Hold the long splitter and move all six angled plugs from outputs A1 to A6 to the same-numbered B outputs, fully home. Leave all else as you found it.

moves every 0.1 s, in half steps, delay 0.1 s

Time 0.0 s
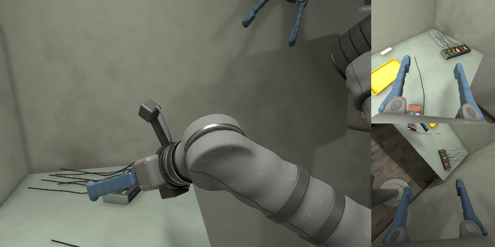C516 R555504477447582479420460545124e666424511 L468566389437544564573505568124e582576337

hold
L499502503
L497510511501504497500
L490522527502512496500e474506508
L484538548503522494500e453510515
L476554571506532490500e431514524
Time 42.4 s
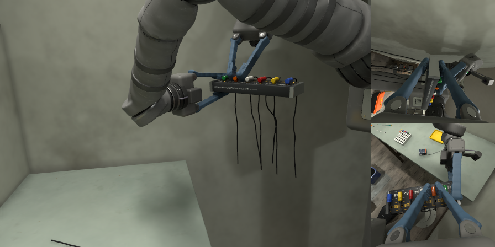C516 R529528448461577449421500562010e624434493 L525534464575496565496400499024e506478371

hold
hold
hold
hold
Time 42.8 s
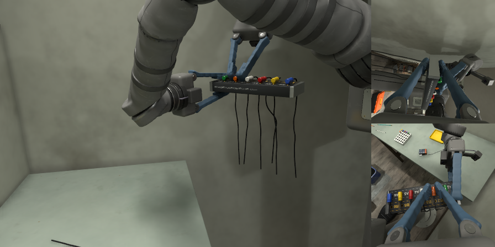C516 R529528448461577449421500562009e624434493 L525534464576496565496400499024e506478371

hold
hold
hold
L500502500497502499500
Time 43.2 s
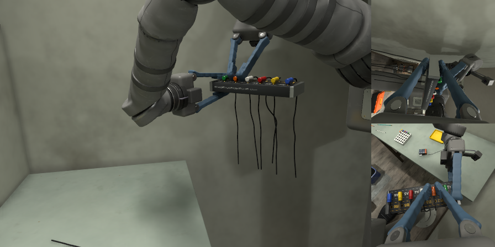C516 R529528448461577449421500562009e624434493 L525534464576496565496400499024e506478371

L501506502
L501512502
L500514500
L500518500
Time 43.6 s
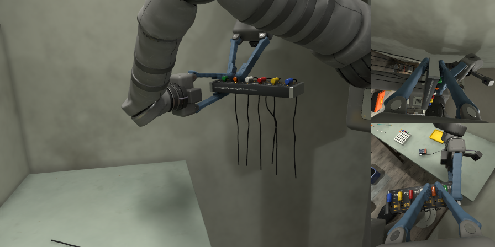C516 R529529448461577450421500562009e624434493 L525534464576497565496400500024e506478372

L500520500
L500524500
L500526500
R500488500 L500526500
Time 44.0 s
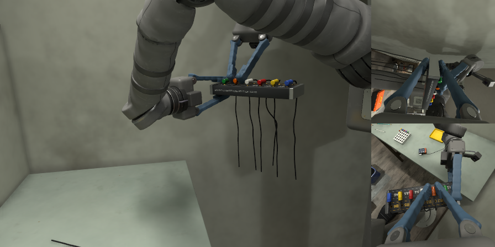C516 R529530448461577450421500562009e624434494 L525536464576497565495400501024e505479373

L499520498
L497512495
L491506489
L486504483
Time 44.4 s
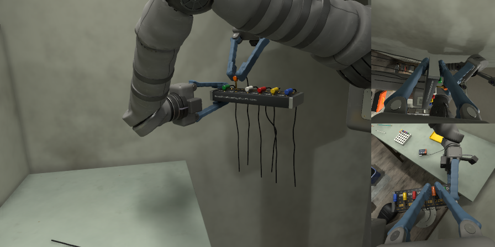C516 R529528448461577449421500562009e625434493 L525540464576497565496400499024e504481373

L482500476
L478498473
L480494472
L482490476
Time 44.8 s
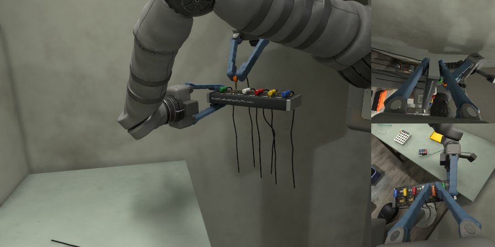C516 R529528448461577449421500562009e624434494 L522541461576497565496400499024e504482372

L487490482
hold
hold
hold
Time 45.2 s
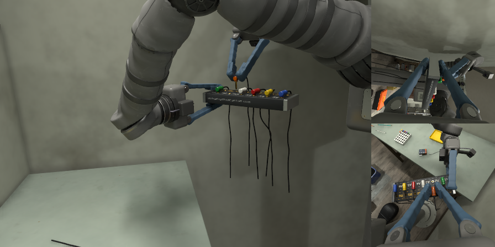C516 R529528448461577449421500562009e624434494 L520540458576497565496400499024e505482369

hold
hold
hold
hold
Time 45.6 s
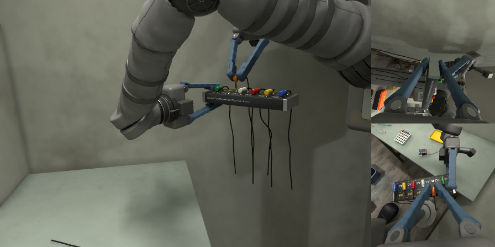C516 R529528448461577449421500562009e624434493 L520540458576497565496400499024e505482369

hold
hold
hold
hold
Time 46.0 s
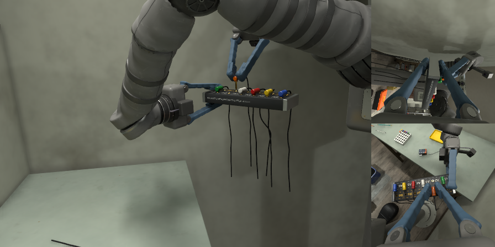C516 R529528448461577450421500562009e624434493 L520540458576497565496400499024e505482369

hold
hold
hold
hold
